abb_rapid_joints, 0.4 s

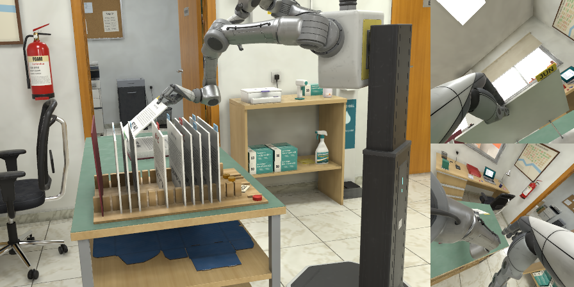R joints 102 32 -61 96 -111 99 -98, 557 75 1284, 0 0 -100, 100 0 0, 104, tips 9 -10 133, 25 112 135, 7 113 135, -11 113 131. L joints 92 22 -123 66 -146 101 -47, 790 271 1056, 52 66 -54, -33 -43 -84, 0, tips 18 -44 134, 18 -58 135, 7 -48 67, -11 -47 60. Torso joints 830. Base. Camera -583 1764 1333, 57 -79 -23, -81 -58 -3
T_ROB_R: MoveAbsJ [101.6,31.6,-61.2,96.3,-110.9,99.3,-98.1], vmax, fine, tool0;
T_ROB_R: g_MoveTo 103.7;
T_ROB_R: Set_thumb [8.8,-10.0,133.1];
T_ROB_R: Set_index [24.9,112.2,134.9];
T_ROB_R: Set_middle [6.5,112.7,135.3];
T_ROB_R: Set_ring [-11.4,113.1,131.4];
T_ROB_L: MoveAbsJ [92.0,22.2,-123.4,66.3,-146.2,101.2,-46.7], vmax, fine, tool0;
T_ROB_L: g_MoveTo 0.0;
T_ROB_L: Set_thumb [17.5,-44.3,134.0];
T_ROB_L: Set_index [17.6,-58.5,135.3];
T_ROB_L: Set_middle [7.2,-48.4,67.5];
T_ROB_L: Set_ring [-10.6,-47.0,60.2];
Set_torso [830.4];
Set_base [0.0,0.0,0.0];

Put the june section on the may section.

T_ROB_R: MoveAbsJ [101.6,31.7,-61.2,96.4,-110.8,99.4,-98.1], vmax, fine, tool0;
T_ROB_L: MoveAbsJ [85.9,12.3,-128.4,57.0,-146.3,105.4,-43.1], vmax, fine, tool0;
T_ROB_L: Set_thumb [21.6,-77.7,117.7];
T_ROB_L: Set_index [25.5,-23.7,114.4];
T_ROB_L: Set_middle [7.1,-48.4,67.8];
T_ROB_L: Set_ring [-10.6,-46.3,60.6];
